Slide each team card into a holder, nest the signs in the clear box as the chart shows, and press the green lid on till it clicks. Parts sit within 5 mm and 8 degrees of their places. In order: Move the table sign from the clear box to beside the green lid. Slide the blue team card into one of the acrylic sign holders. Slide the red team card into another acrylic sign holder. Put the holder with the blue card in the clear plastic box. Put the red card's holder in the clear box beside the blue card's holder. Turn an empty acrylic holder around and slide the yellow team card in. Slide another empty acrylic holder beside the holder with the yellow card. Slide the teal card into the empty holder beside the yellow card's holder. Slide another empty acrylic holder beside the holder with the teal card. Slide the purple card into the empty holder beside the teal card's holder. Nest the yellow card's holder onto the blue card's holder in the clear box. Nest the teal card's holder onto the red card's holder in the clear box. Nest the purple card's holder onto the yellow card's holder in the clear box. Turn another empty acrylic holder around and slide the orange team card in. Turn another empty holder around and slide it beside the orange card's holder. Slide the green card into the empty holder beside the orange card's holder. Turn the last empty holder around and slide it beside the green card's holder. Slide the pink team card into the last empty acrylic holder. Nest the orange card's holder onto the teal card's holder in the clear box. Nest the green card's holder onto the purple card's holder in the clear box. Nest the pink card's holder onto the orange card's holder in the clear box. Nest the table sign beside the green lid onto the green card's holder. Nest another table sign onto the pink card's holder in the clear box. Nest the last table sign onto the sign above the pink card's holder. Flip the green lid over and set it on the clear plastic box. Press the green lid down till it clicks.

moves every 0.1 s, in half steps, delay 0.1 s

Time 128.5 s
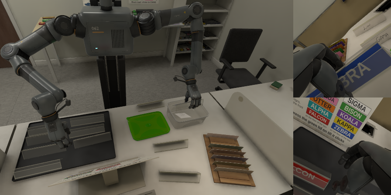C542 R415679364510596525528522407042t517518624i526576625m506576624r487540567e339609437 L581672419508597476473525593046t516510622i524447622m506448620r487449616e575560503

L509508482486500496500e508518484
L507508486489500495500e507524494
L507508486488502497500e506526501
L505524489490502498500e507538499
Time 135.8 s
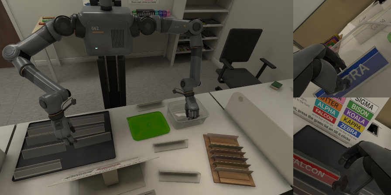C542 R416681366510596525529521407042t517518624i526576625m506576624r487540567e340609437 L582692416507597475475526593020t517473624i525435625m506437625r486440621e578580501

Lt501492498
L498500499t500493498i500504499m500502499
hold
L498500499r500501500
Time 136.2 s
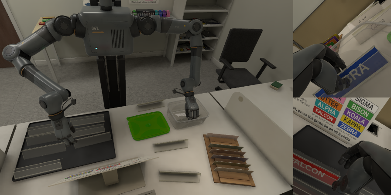C542 R417681366510596525529521407042t517518624i526576625m506576624r487540567e340609437 L581692416507597475475526593017t517470623i525436625m506437624r486439621e578580501

L498500499m500502500
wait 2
Lt501495499
Lt500498500i500502500m500501500
L498498499t500501500i500499500m500499500r500499500
hold
L499494502t500502500i500498500m500498500r500498500
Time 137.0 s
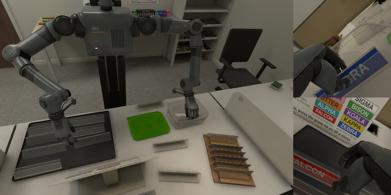C542 R417681366510596525529521407042t517518624i526576625m506576624r487540567e340609437 L581692416507597475475526593019t517471623i525435625m506436625r486438621e578580501

L500474504t500502500i500497500m500497500r500497500
L499450506t500505500i500495500m500494500r499493500
L498434510505500503500r499492500
L499426513514498504500
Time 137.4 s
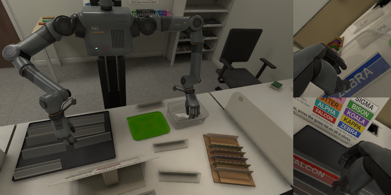C542 R417681366510596525529521407042t517518624i526576625m506576624r487540567e340609437 L581683418506597476474525594028t517475623i526431625m506431625r486432621e577571503

L501428512522496506500t500502500i500499500
L502436510527494508500
L501450507524496509500
L502460505518498509500
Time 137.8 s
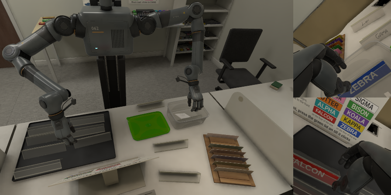C542 R416681366510596525529521407042t517518624i526576625m506576624r487540567e340609437 L581669421502600494470506595031t517477623i526430625m506430625r485429621e574557506

L502474505512498503500
L500490504506498501500
hold
hold
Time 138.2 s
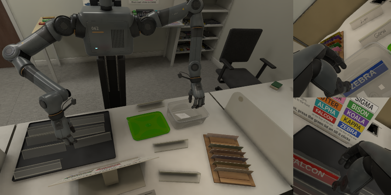C542 R416681366510596525529521407042t517518624i526576625m506576624r487540567e340609437 L582666422500600500469500595031t517477623i526430625m506430625r485429621e572553507

hold
R504514495506498501500 L467500485t500504500i500496500m500495500r500496500
R508530493513494501500 L433500473
R510540494513494501500 L410504466500500500500
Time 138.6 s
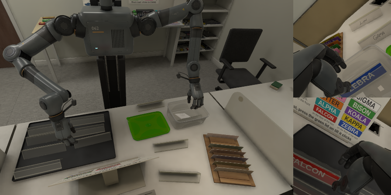C542 R417684366509595530530526408042t517518624i526576625m506576624r487540567e342610435 L575666419500600500469500595037t517479623i526427625m506426625r485426621e573555506

R510544498 L403502461m500499500
R510542502503500499500 L398502463
R509536504 L398502463500498500500e519566478
R505522503 L398502463e516578470
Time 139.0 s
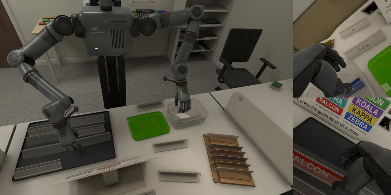C542 R419693366509594533531529410042t517518624i526576625m506576624r487540567e346615433 L554666412500600501468499595039t517481623i526426625m506425625r485425621e577567503

L398502459e513586462
L399504461e505594452
L397502460500500500500e498596444
L398502463
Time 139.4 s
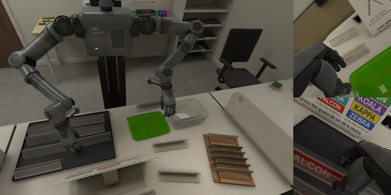C542 R419694366509594533531529409042t517518624i526576625m506576624r487540567e346616433 L531667403500600501468499595039t517481623i526426625m506425625r485425621e578587493

L399502461
L399502461502498501500
L399502461
L399502461e451568417
